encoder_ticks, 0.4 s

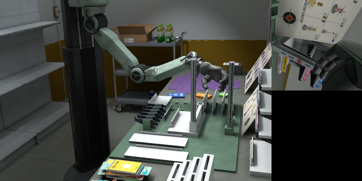R joints -27 39 75 -51 -55 -35, 856 182 219, 59 -76 -27, 78 62 -3, 46, tips 19 23 148, 27 89 150, 5 88 150, -16 90 145. Torso joints 576. Base. Camera 1916 -995 705, -79 54 -30, 58 81 -5
1743,2492,2902,1470,1426,1646,46,19,23,148,27,89,150,5,88,150,-16,90,145,576,0,0,2048

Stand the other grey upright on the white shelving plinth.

1713,2609,2650,1338,1474,1839,46,19,23,148,27,89,150,5,88,150,-16,89,145,576,0,0,2048
